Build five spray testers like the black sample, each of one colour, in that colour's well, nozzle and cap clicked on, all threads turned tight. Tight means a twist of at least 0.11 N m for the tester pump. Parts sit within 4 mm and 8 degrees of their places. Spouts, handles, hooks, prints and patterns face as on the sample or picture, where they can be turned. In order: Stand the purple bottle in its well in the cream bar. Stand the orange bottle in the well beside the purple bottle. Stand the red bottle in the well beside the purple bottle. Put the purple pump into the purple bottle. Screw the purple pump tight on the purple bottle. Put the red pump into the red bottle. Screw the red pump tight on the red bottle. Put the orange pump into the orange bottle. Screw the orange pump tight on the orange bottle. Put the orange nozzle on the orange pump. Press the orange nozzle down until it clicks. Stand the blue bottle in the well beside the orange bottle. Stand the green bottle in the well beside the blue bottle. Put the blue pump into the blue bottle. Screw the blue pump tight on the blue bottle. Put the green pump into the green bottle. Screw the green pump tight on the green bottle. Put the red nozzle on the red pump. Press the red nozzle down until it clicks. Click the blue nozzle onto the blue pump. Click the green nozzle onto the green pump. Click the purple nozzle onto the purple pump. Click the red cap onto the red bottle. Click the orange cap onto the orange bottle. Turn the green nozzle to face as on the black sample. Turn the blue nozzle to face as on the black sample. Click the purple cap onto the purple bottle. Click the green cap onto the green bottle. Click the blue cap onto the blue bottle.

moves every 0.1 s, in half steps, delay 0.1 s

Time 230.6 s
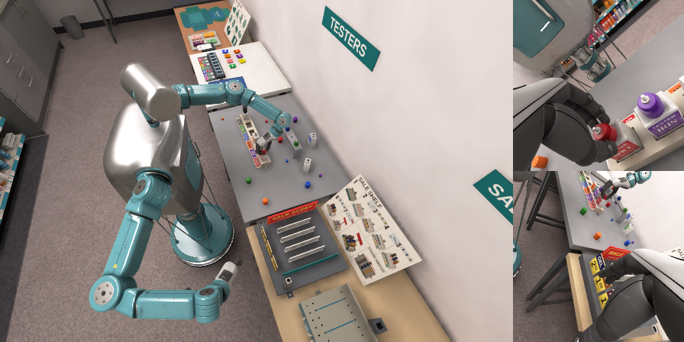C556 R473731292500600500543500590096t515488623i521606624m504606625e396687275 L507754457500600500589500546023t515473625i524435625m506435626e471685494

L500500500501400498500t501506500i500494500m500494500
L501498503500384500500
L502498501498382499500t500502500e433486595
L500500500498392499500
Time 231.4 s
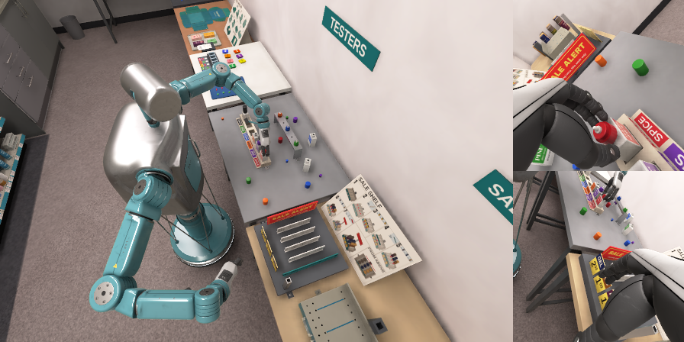C556 R473731292500600500543500590096t515488623i521606624m504606625e396688275 L507754458500600502470498595035t515478625i524428625m506428626e452679523

L498500499498448499500
L498500499497448501500e490494508
L499500497499446502500
L500500500500440500500
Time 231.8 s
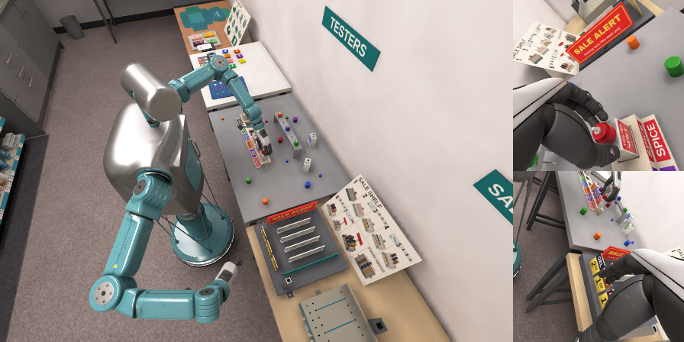C556 R473731292500600500543500590096t515488623i521606624m504606625e396688275 L507754458500600501435500576035t515478625i524428625m506428626e450672525

L502500501500428500500
L504500500500416500500
L504500500499402497500
L503498499499390497500e543538454
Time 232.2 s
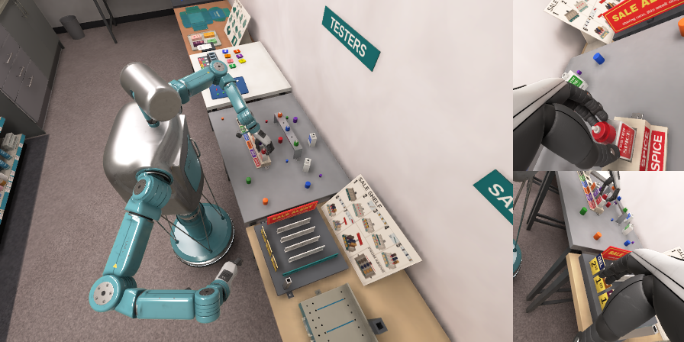C556 R473731292500600500543500590096t515488623i521606624m504606625e396687275 L507754458499600501406499534035t515478625i524428625m506428626e449680525

L503498499501382498500
L503500499501382498500e562534421
L500500500500402500500
L498500499502434501500
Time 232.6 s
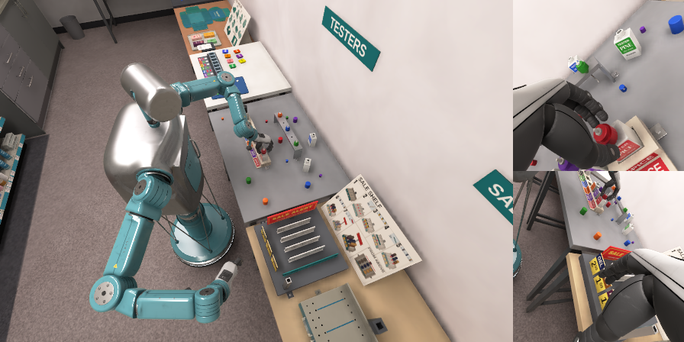C556 R473731292500600500543500590096t515488623i521606624m504606625e396688275 L508754458500600499411500454035t515478625i524428625m506428626e459689513

L498502499502464501500
hold
hold
Lt500497500i500501500m500502500
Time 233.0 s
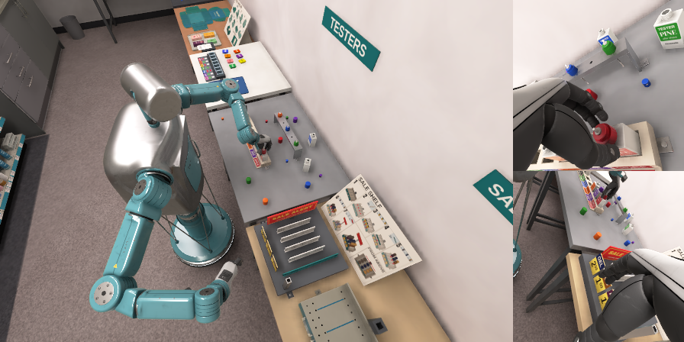C556 R473731292500600500543500590096t515488623i521606624m504606625e396688275 L507754458501600500431500428035t515478625i524428625m506428626e463692506

L500500500500504500500t500493500i500505500m500506500
L500500500500508500500
L499500502500508500500t500494500i500505500m500506500
L499500502500508500500t500495500i500505500m500506500
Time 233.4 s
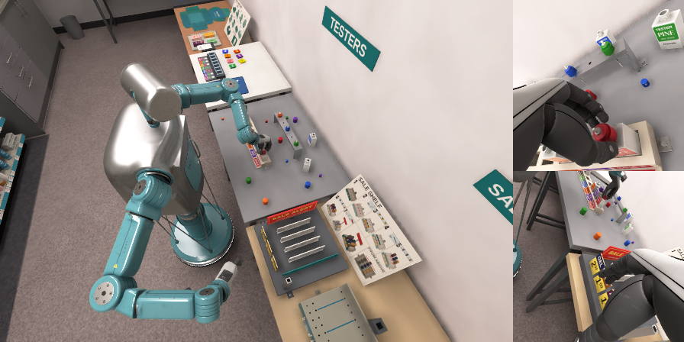C556 R473731292500600500543500590096t515488623i521606624m504606625e396688275 L507754458501600500429500430026t516473625i524432625m506433626e463692507

L500500500500512500500t499500500i500505500m500503500
L500500500502532501500t499499499i500501500m500502499
L500500500502558501500t500491498i499502499m500504498e477476540
L500502500500584500500t501484495i499504498m500507497
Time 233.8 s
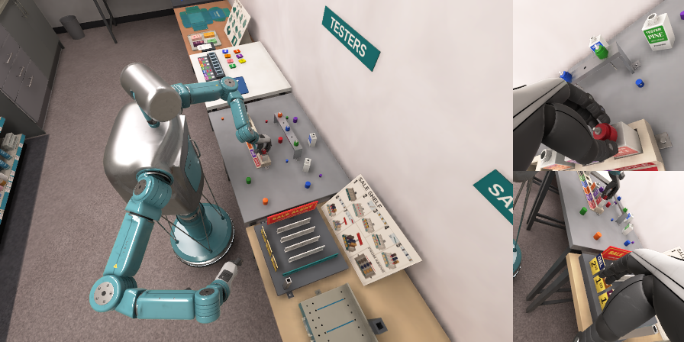C556 R473731292500600500543500590096t515488623i521606624m504606625e396688275 L507754458500600501420501440023t516473625i524436626m506436626e461691509

L500502500499600502500t501480494i498508497m500509496
L499500502499594502500e452470557
L500500500498574499500t500483495
L500500500498542499500i499508498
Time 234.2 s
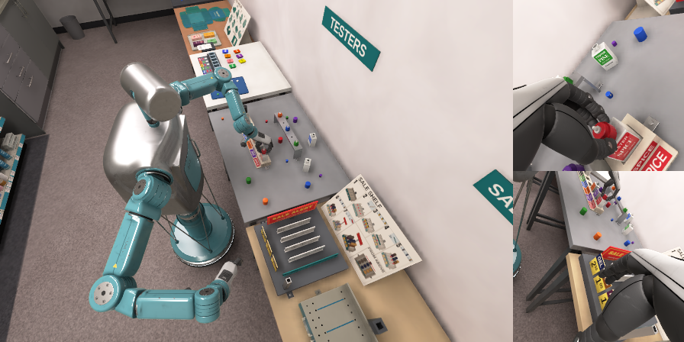C556 R473731292500600500543500590096t515488623i521606624m504606625e396688275 L507754458500600501400500500019t516470624i524435625m507436625e453684521

L502498501498516499500
hold
hold
L500500500500514500500
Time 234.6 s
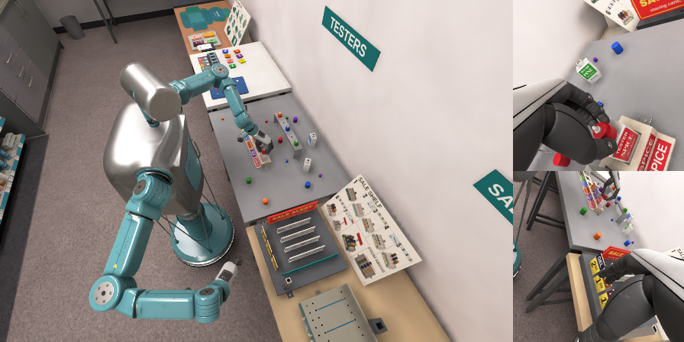C556 R473731292500600500543500590096t515488623i521606624m504606625e396688275 L507754458501600500402501520019t516470624i524436625m507436625e450683524

L498500499500532500500
L500500500500544500500e495476508
L500500500502548501500
L500500500501550503500
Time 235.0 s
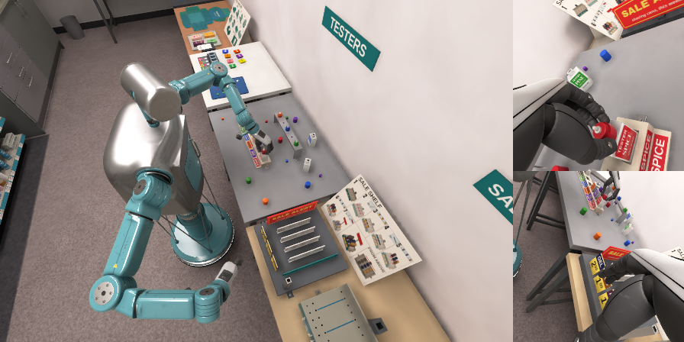C556 R473731292500600500543500590096t515488623i521606624m504606625e396688275 L507754458501600500408500539019t516470624i524436625m507436625e449680526

L500500500499552502500
L500500500500552500500
L500500500500550500500
L502500501500550500500e511498490
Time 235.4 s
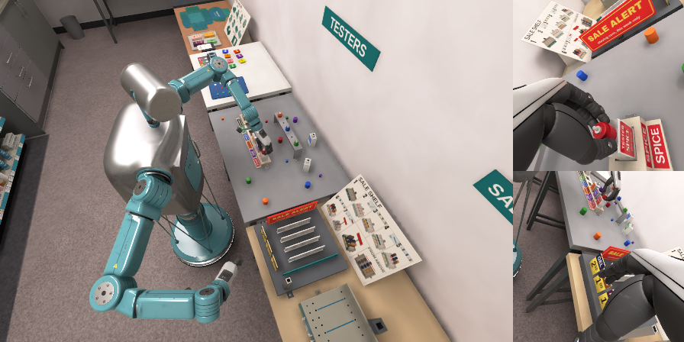C556 R473731292500600500543500590096t515488623i521606624m504606625e396688275 L507754458500600500428500570019t516470624i524436625m507436625e450673525

L502500501500552500500
L498500499500552500500
L498500499500552500500
L498500499500554500500
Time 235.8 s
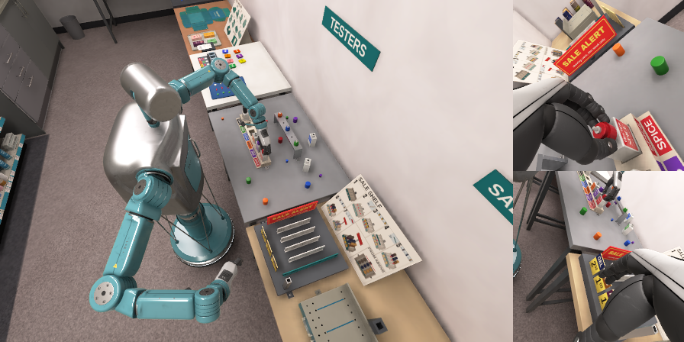C556 R473731292500600500543500590096t515488623i521606624m504606625e396688275 L508754458500600501458500591019t516470624i524436625m507436625e451676524

L498500499500554500500
L498500499500552500500
L500500500500552500500
L500500500500552500500
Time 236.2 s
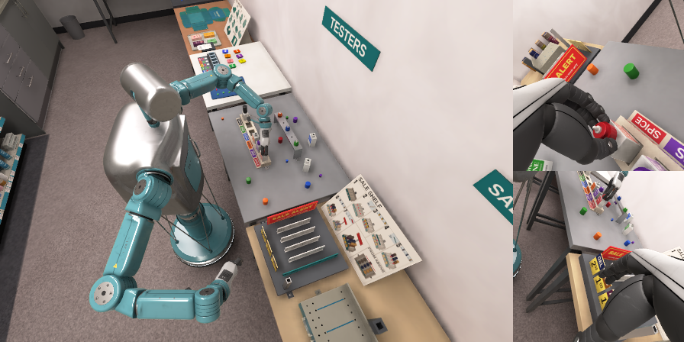C556 R473731292500600500543500590096t515488623i521606624m504606625e396688275 L507754458500600500496500600019t517470624i524436625m507436625e455682520

L500500500500552500500t498483495e531506463
L500500500500554500500
L500500500500550500500
L498500499500538500500
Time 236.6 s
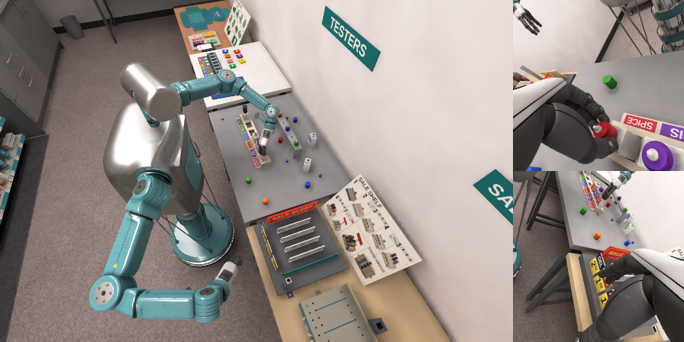C556 R473731292500600500543500590096t515488623i521606624m504606625e396687275 L507754458500600500534500594019t518470624i524435625m506437625e461684512

L498500499503526499500t493483495m500506498
L500500500500488500500
Lt490483494
hold
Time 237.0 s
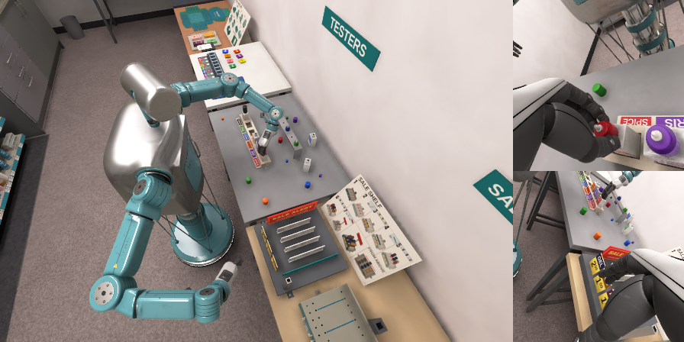C556 R473731292500600500543500590096t515488623i521606624m504606625e396687275 L508754457500600500546500589018t521470625i524435625m506438625e463685509

hold
hold
hold
Lt496492498i500504499m500503499
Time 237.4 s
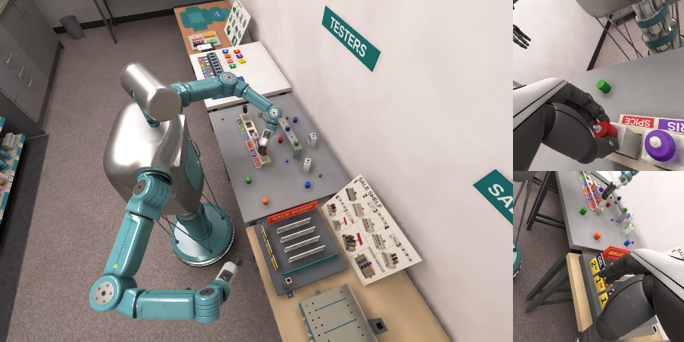C556 R473731292500600500543500590096t515488623i521606624m504606625e396687275 L508754458500600499542501591019t519470624i524435625m506437625e462685510

L499496502t500501500i500501500m500501500
Li500499500m500499500
L500492500t499501500i500498500m500498500
L500482500t498501500i500497500m500497500
L500470500500500500500t498502500i500497500m500496500
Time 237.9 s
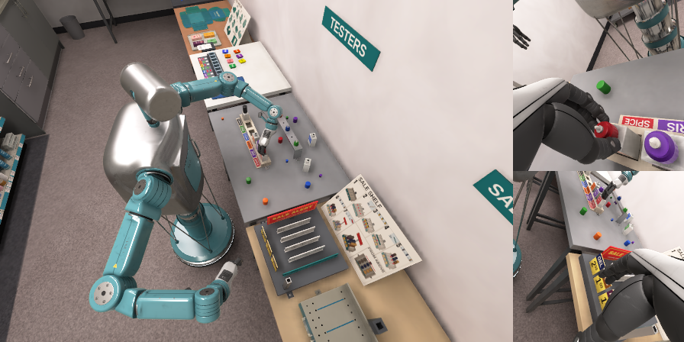C556 R473731292500600500543500590096t515488623i521606624m504606625e396687275 L507753458500600499542501591022t521472625i524434625m506437625e462685510

L503454507500490500500t497509500i500492500m500490500e492470516
L507442516500476500500t497513500i500488500m500486500
L515448540500462500500t497513500i500489500m500487500
L523466564500450500500i500494500
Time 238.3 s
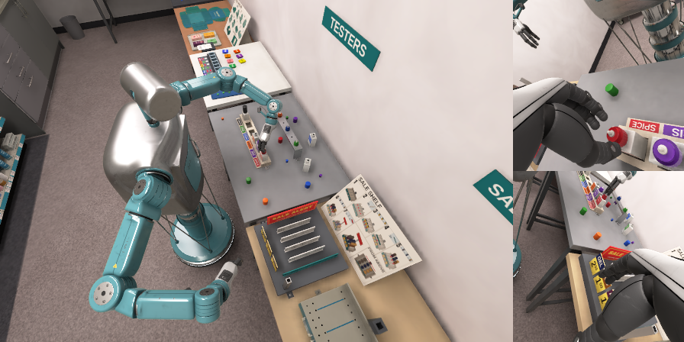C556 R473731292500600500543500590096t515488623i521606624m504606625e396687275 L508744459500600500534500594038t518479625i524425626m506427625e460680514

L529480577500442500500
L532488581500438500500
L531494583500438500500e457488539
L531498583500438500500e460486534
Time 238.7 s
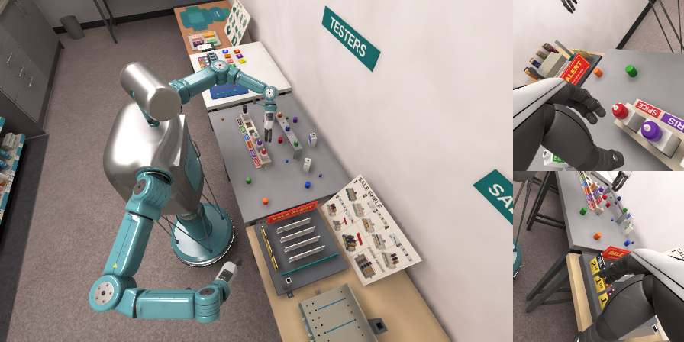C556 R473731292500600500543500590096t515488623i521606624m504606625e396687275 L514739475500600500494500600053t516487625i524420626m506419625e451677524

L531500583500436500500e463490529
L531500583500436500500e466492524
L531500583501438498500
L532500581503438499500
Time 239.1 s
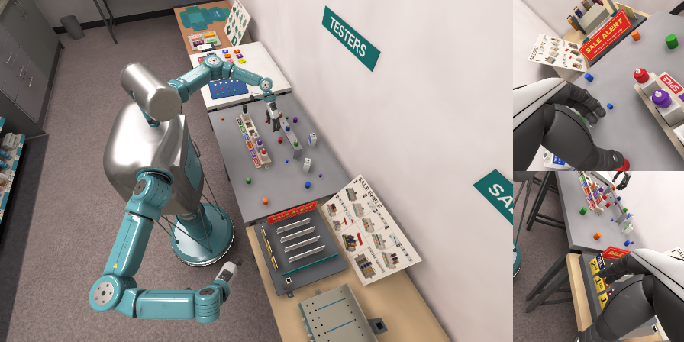C556 R473731292500600500543500590096t515488623i521606624m504606625e396687275 L520739492500600499449500586053t516487625i524420626m506419625e443675530

L532500581502436501500
L532500581500436500500
L529502582500436500500
L528504579501438498500e502486501
